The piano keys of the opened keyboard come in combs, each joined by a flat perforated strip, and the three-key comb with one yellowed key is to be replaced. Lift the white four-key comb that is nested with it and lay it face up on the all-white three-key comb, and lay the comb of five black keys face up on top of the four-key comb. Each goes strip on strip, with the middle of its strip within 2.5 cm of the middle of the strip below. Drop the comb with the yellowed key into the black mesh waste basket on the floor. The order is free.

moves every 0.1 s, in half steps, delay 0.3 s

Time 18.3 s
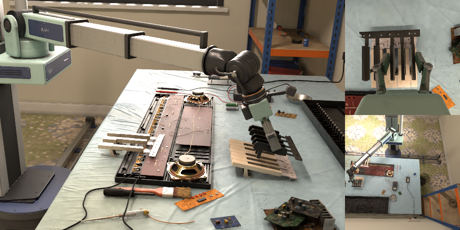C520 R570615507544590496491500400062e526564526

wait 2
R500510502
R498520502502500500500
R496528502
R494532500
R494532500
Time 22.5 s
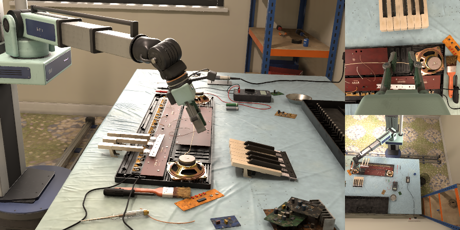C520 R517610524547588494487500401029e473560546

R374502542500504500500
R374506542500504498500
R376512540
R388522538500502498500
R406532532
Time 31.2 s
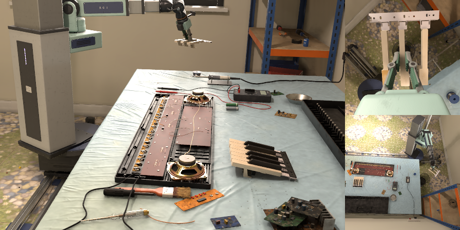C520 R529606854531589534574500433012e486556834

R496634498492500506500
R498634500494500504500
R500636500494500504500
R500636498494500504500
R500636498494500506500
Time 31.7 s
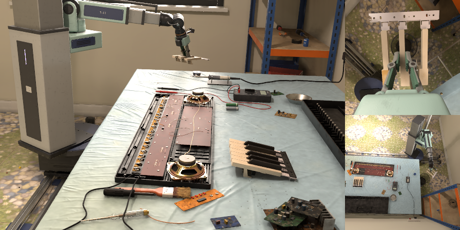C520 R527632854526592529574500433012e487574837

R500634498494500506500
R498634500494500506500
R498636500492500506500
R498636498488500510500
R498636498482500516500
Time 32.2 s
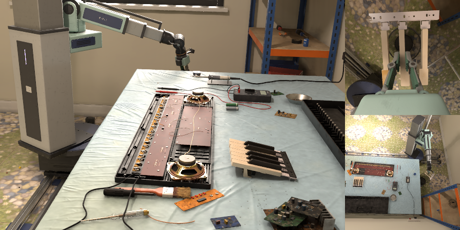C520 R527662854522594525574500433012e490599838

R498636498476500522500
R498634498472500526500
R498622496472500524500
R498604496476500522500
R498576498482500518500
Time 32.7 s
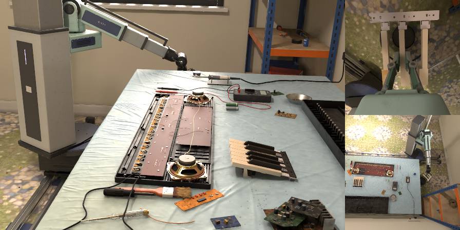C520 R527693853512598513574500433012e496623843

R500550498486500512500
R498526500
hold
hold
hold
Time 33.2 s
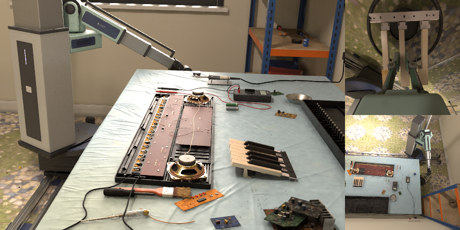C520 R526712853498600498574500433012e506642851

hold
R500514494500500502500
R498528490
R496550486
R496562488
R496570492
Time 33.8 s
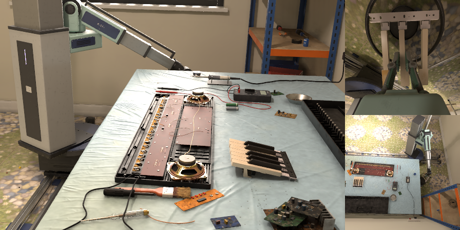C520 R526713852497600497574500433012e506643852

R500572496
R500574498
R500572500
R500570500
R498566500
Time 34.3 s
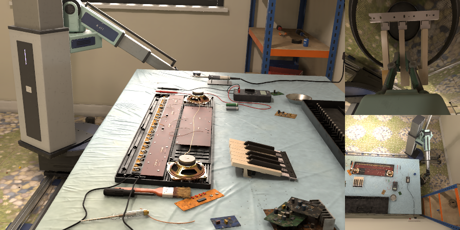C520 R526728850497600497574500433012e506655850

R500554500
R500538500
R500520500
hold
hold
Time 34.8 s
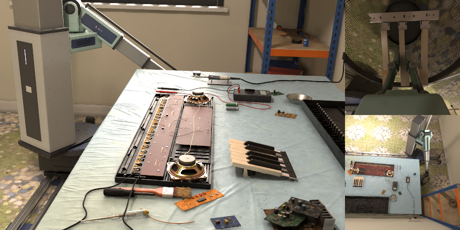C520 R526743850497600497574500433012e507670850

hold
hold
hold
R500500500500500500522
hold
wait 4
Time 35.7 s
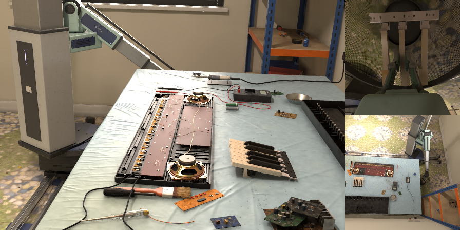C520 R525744850497600497574500433013e507671850

R500490500
R500474500
R500450500502500500540
R500426500502500498540
R502402502508500492540
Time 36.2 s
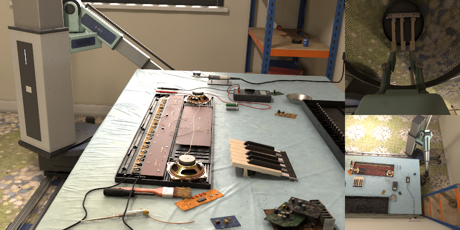C520 R525743850497600497574500433034e507671850

R502388502518500484540
R502380502526500476522
R502378502532500472500
R502384504530500472500
R502398502528500476500
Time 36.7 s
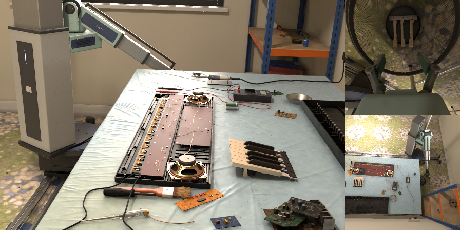C520 R526727851501600501574500433090e504656848

R502420502522500480500
R502444500516500486500
R502466500
R502484500504500496500
hold
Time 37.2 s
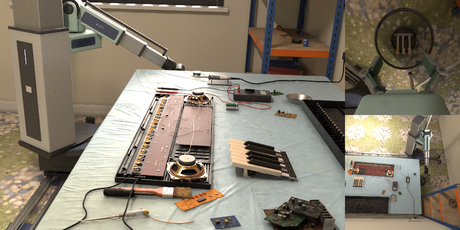C520 R526703851520595522574500433095e493636838

hold
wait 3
R498500500
hold
hold
hold
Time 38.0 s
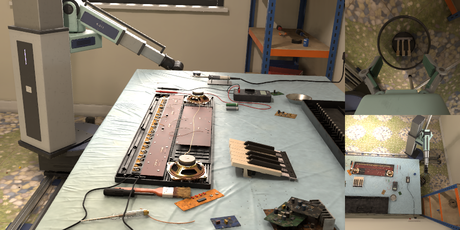C520 R526698851523594526574500433095e491633836

hold
hold
hold
hold
hold
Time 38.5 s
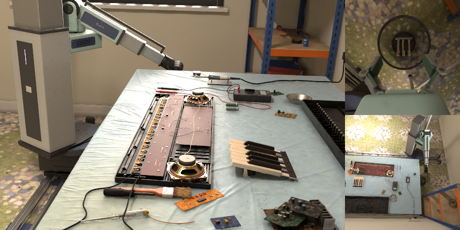C520 R526698851523594526574500433095e491633836

hold
hold
hold
hold
hold
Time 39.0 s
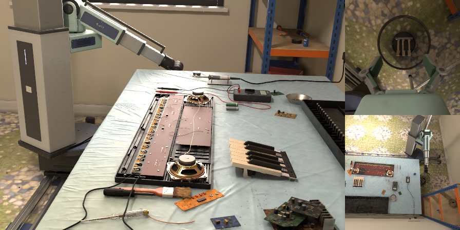C520 R526698851523594526574500433095e491633836

done
